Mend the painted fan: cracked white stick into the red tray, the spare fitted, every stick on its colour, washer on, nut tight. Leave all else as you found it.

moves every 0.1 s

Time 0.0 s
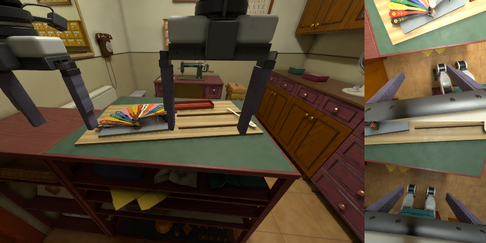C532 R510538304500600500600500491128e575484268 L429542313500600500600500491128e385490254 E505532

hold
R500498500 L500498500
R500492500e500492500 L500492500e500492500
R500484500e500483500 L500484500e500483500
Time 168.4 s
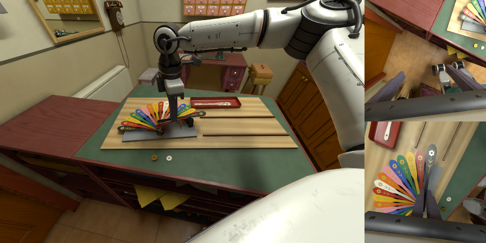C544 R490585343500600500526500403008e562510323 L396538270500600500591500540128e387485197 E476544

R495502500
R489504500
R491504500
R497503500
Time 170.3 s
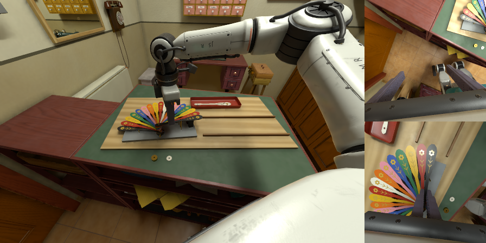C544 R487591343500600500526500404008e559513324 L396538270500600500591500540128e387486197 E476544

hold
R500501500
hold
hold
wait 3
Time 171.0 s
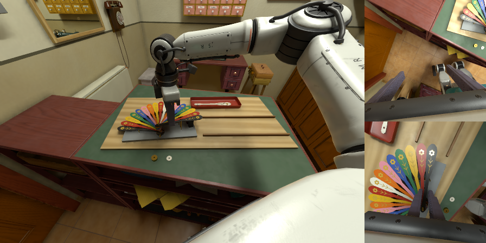C544 R487591343500600500526500404018e559513324 L396538270500600500591500540128e387486197 E476544

R500496500
R500492499500500500516
R500487492500496500500
R499485484500491500500
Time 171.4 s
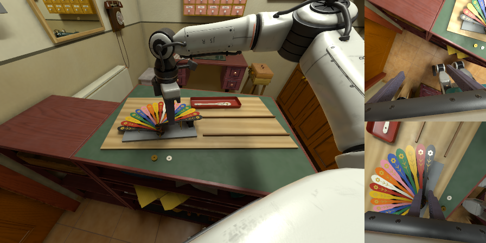C544 R487587340500600500531500405024e559511323 L396538270500600500591500540128e387485197 E476544

R499488478500486500500
R499494473500483500500
R499501471500482500500
R499508470500482500500e501498499
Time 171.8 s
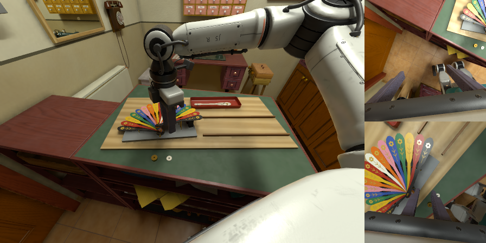C544 R486585328500600501554501416034e561510323 L396538270500600500591500540128e387485197 E476544

R499515470499482500500e499501500
R499521470499482500500
R500527470499482500500
R499530473500484500500
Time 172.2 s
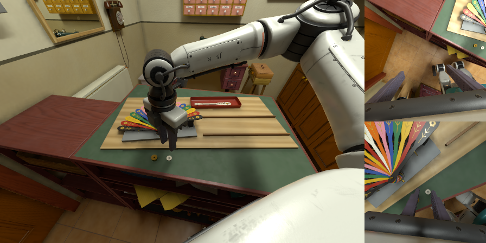C544 R486595315500600500575500434034e559511323 L396538270500600500591500540128e388485197 E476544

R499529482500490500500
R500524492499496500500
R500514498499499500500
R500505500
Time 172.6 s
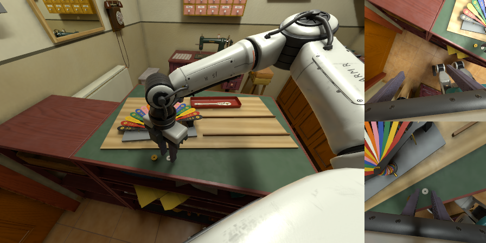C544 R486604312500600500579500439034e557516325 L396538270500600500591500540128e387485197 E476544

hold
hold
R500504501
R500509500
R500509500
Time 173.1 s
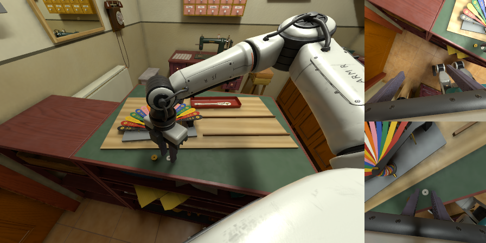C544 R486606312500600500579500439034e557517325 L396538270500600500591500540128e388485197 E476544

R500506500
hold
hold
R500500500500499500466
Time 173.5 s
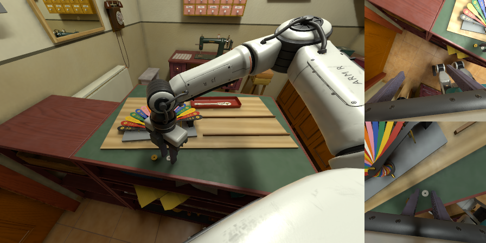C544 R486607312500600500579500439034e556518326 L396538270500600500591500540128e388485197 E476544

hold
hold
hold
hold
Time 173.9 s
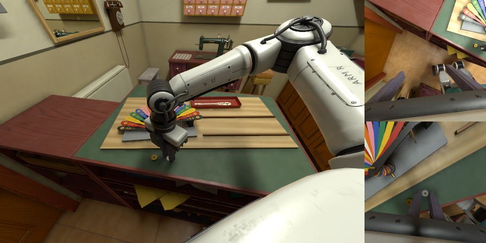C544 R486607312500600500580500439019e556518326 L396538270500600500591500540128e388485197 E476544

hold
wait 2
R500496500
R500491500
R500488500
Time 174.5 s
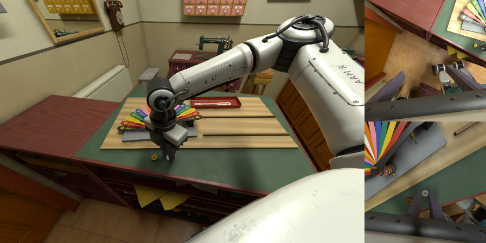C544 R486605312500600500580500439019e557517325 L396538270500600500591500540128e388485197 E476544

R500487500
R498480504500497500500e501487496
R496473510500493500500e501487496
R493474517500488500500
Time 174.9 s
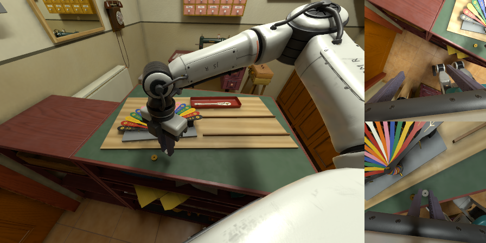C544 R485596314500600500583500444019e558513324 L396538270500600500591500540128e388485197 E476544

R491478523500484500500
R490480526500482500500
R490480526501481500500
R489483526501481500500
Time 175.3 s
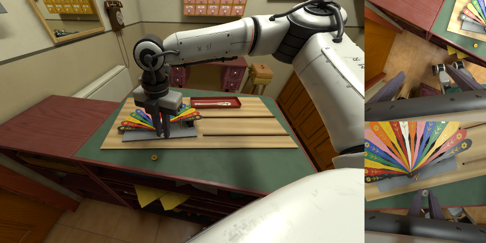C544 R481587325500600499594500467019e556512324 L396538270500600500591500540128e387485197 E476544

R489487526501481500500
R490493526500481500500
R490498525500482500500
R492503520501486500500
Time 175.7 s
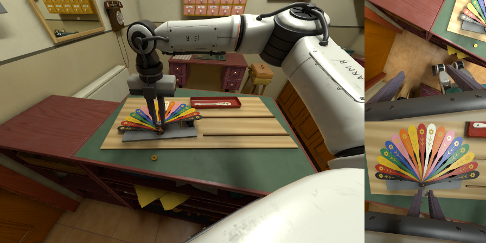C544 R476583336500600499600500495019e550514324 L396538270500600500591500540128e387485197 E476544

R495506513501490500500
R498505507
hold
R500500500
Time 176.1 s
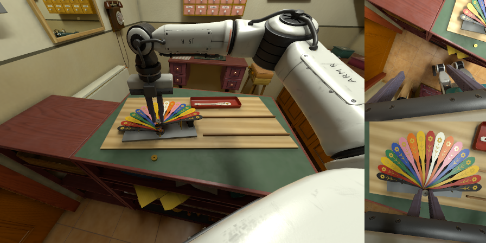C544 R475585340500600500600500504019e548516325 L396538270500600500591500540128e388485197 E476544

hold
hold
hold
R500501500
R500503500
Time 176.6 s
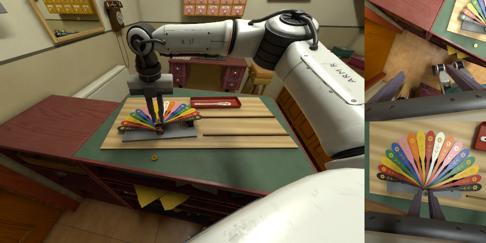C544 R475585340500600500600500504019e548516325 L396538270500600500591500540128e387485197 E476544

R500504500
R500504500
R500505500
R500505500
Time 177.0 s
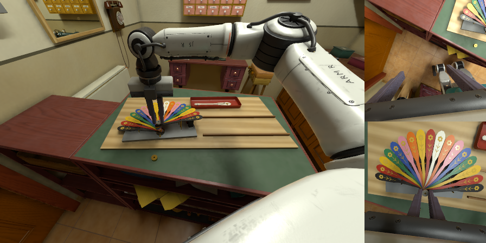C544 R475587340500600500600500504019e548517325 L396538270500600500591500540128e387485197 E476544

R500505500
R500505500
R500505500
R500504500e500497499
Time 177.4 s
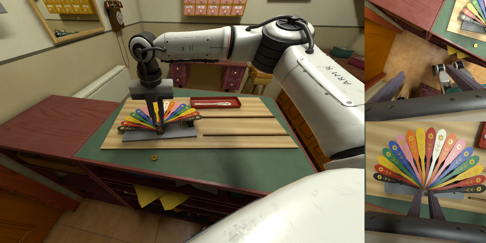C544 R475589340500600500600500504019e548518325 L396538270500600500591500540128e387485197 E476544

R500503500e500497499
hold
R500500500
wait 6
R500502501501499500500
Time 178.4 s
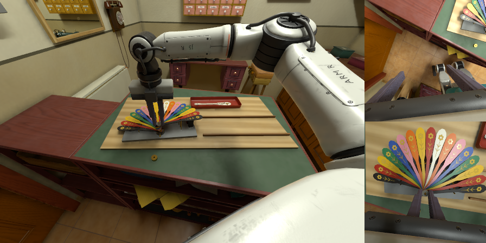C544 R475589340500600500600500504019e548517325 L396538270500600500591500540128e388485197 E476544

hold
R500503500
R500503499
R499503499
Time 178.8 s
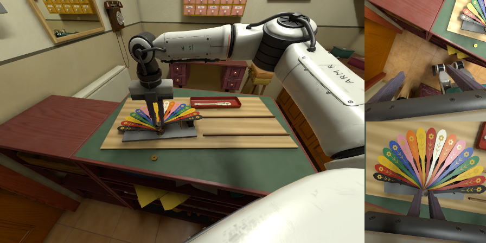C544 R475589340500600501600500505019e548517325 L396538270500600500591500540128e387485197 E476544

R499503500
R500503500
R501501501
hold
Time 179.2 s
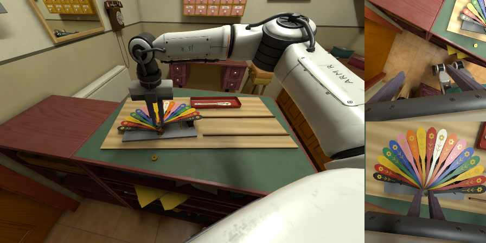C544 R475590340500600501600500505019e548517325 L396538270500600500591500540128e388485197 E476544

R500501500
hold
hold
R500501500500500500515
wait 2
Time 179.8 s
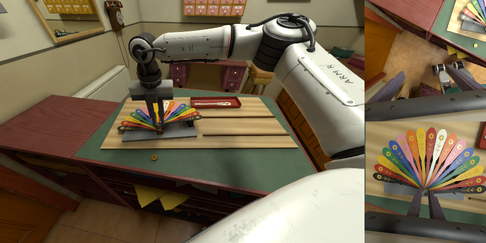C544 R475590340500600501600500505029e548517325 L396538270500600500591500540128e388485197 E476544

hold
hold
R500500500
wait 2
R500496500
R500492499
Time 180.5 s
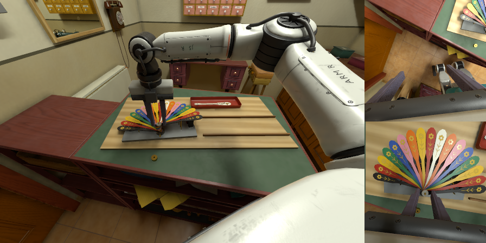C544 R475589340500600501600500505034e548517325 L396538270500600500591500540128e388485197 E476544

R499487494500496501500
R499485488500491500500
R499490481500486500500
R497498476500483500500
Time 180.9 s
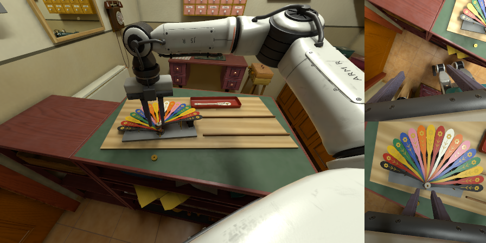C544 R474584333499600501598500521034e549515324 L396538270500600500591500540128e388485197 E476544

R497505474500482500500
R497510474500481500500
R498516474499481500500
R498520473499481500500
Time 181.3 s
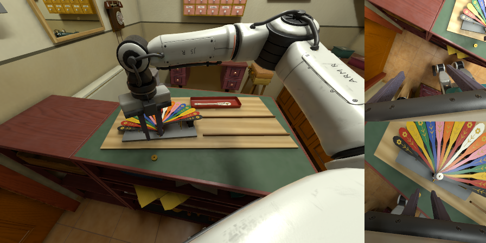C544 R473588323499600501590500545034e549516325 L396538270500600500591500540128e388485197 E476544

R497523474500481500500e493507501
R497523475500482500500
R498523482500487500500
R499522490500493500500
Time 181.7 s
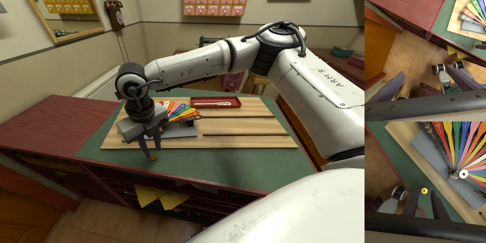C544 R472600313499600501574500567034e546520325 L396538270500600500591500540128e388485197 E476544

R500514496
R500504498
R500500500499500500500
hold
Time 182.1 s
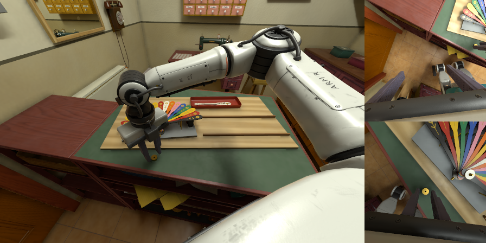C544 R472602312499600500573500568034e545522326 L396538270500600500591500540128e388485197 E476544

hold
R500506500
R500512500
R500512501
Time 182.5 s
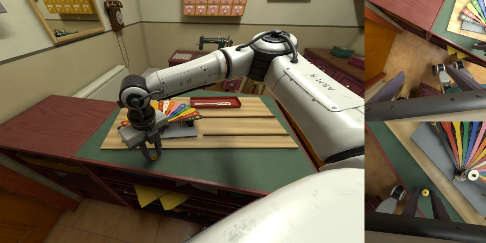C544 R472605312500600500574501568034e545523326 L396538270500600500591500540128e388485197 E476544

R500508501
R500504500
hold
hold
R500500500501500500479
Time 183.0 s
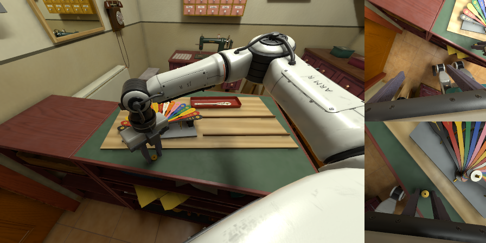C544 R472607312499600500574501568034e545524326 L396538270500600500591500540128e388485197 E476544

hold
hold
hold
hold
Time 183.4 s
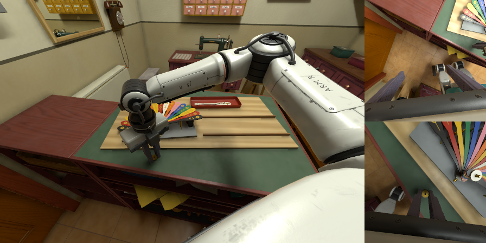C544 R472607312499600501574500568019e544524326 L396538270500600500591500540128e388485197 E476544

hold
R500500500500500500492
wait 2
R500496500
R500492500
R500488500
R500486501
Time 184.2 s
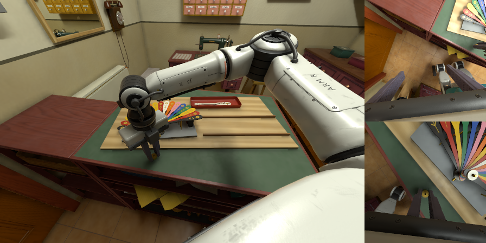C544 R472604312499600501574500568019e545523326 L396538270500600500591500540128e388485197 E476544

R501479505499497499500
R501472511499494499500
R502469521500489500500
R503470529500484500500e508488498
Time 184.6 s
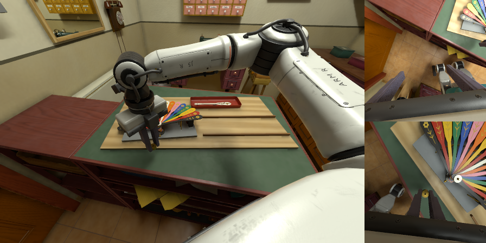C544 R472592317500600500567500575019e547519325 L396538270500600500591500540128e388485197 E476544

R504474532500482500500
R503479533501482500500
R502488533501482500500
R503496531500483500500
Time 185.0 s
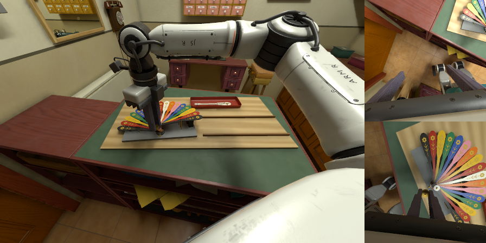C544 R474583332500600500544500590019e549517325 L396538270500600500591500540128e387485197 E476544

R503502525500487500500
R501505517501491500500
R500504508501495500500
R500501502
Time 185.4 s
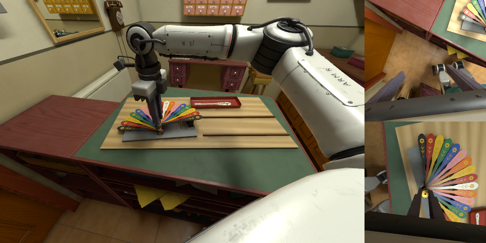C544 R475585339500600500530500595019e548519326 L396538270500600500591500540128e388485197 E476544

hold
R500500500
hold
R500502500
R500504500
